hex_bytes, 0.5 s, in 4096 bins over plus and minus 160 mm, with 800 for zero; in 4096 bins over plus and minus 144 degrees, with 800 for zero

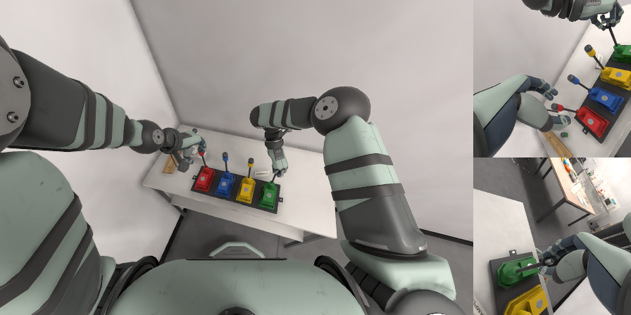R 163 553 309, 0 100 0, 32 0 -95, 13, tips 12 26 104, 20 52 105, 6 52 105, -8 36 48. L -130 424 294, -1 100 0, -51 -1 -86, 41, tips 13 -12 104, 20 -66 105, 6 -66 105, -9 -34 55. Base. Head 0 56. Camera 1556, 0 83 56, 100 0 0

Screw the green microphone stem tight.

8167FE7FD7FF7FFA59FF68008008008008008008008008008008008008137F57FD8008008007C4800800800800800800800800800800800800800800800800800
